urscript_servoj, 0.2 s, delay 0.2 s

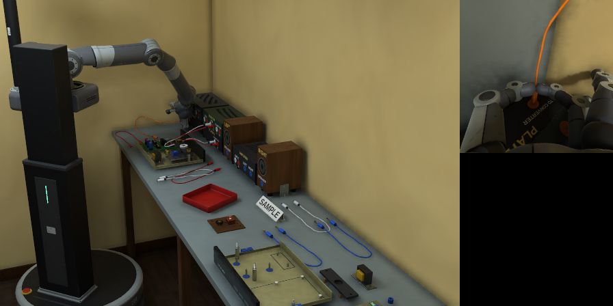R joints 41 84 28 63 28 31 -124, 808 -164 848, 56 42 -71, 48 53 70, 0, tips 0 -14 159, 30 108 169, 0 9 161, -30 109 169. Torso joints 921. Base. Camera -2004 -1589 1860, 87 35 -36, 37 -93 0
servoj([0.7114, 1.4619, 0.4855, 1.1043, 0.4952, 0.5450, -2.1721])
rq_move(255)
set_thumb([0.000, -0.014, 0.159])
set_index([0.030, 0.108, 0.169])
set_middle([0.000, 0.009, 0.161])
set_ring([-0.030, 0.109, 0.169])
set_torso([0.921])
set_base([0.000, 0.000, 0.0000])

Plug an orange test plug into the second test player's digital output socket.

servoj([0.7190, 1.4622, 0.4960, 1.1026, 0.5053, 0.5115, -2.1772])
set_thumb([0.000, -0.010, 0.156])
set_index([0.030, 0.107, 0.170])
set_middle([0.000, 0.004, 0.159])
set_ring([-0.030, 0.106, 0.171])
set_base([0.000, 0.000, -0.0002])
